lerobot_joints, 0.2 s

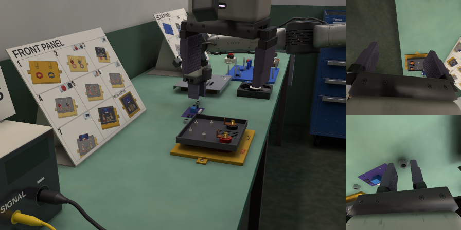R joints 70 54 -69 43 -101 85 20, 583 -619 38, 0 0 -100, -53 -85 0, 30. L joints 105 29 -87 90 104 -97 123, 547 114 294, 1 -5 -100, 87 -49 4, 94. Torso joints 239. Camera 585 619 410, 6 -94 -34, -100 -7 0
{"right_j1.pos": 70.4, "right_j2.pos": 54.1, "right_j3.pos": -69.4, "right_j4.pos": 43.3, "right_j5.pos": -100.8, "right_j6.pos": 84.8, "right_j7.pos": 19.8, "right_grip.pos": 32, "left_j1.pos": 104.5, "left_j2.pos": 29.5, "left_j3.pos": -87.0, "left_j4.pos": 90.5, "left_j5.pos": 103.5, "left_j6.pos": -97.1, "left_j7.pos": 123.1, "left_grip.pos": 100, "t1.pos": 238.8}

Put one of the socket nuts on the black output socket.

{"right_j1.pos": 69.0, "right_j2.pos": 53.5, "right_j3.pos": -69.6, "right_j4.pos": 42.6, "right_j5.pos": -101.0, "right_j6.pos": 83.0, "right_j7.pos": 19.6, "right_grip.pos": 30, "left_j1.pos": 104.5, "left_j2.pos": 29.5, "left_j3.pos": -87.0, "left_j4.pos": 90.5, "left_j5.pos": 103.5, "left_j6.pos": -97.1, "left_j7.pos": 123.1, "left_grip.pos": 100, "t1.pos": 238.8}
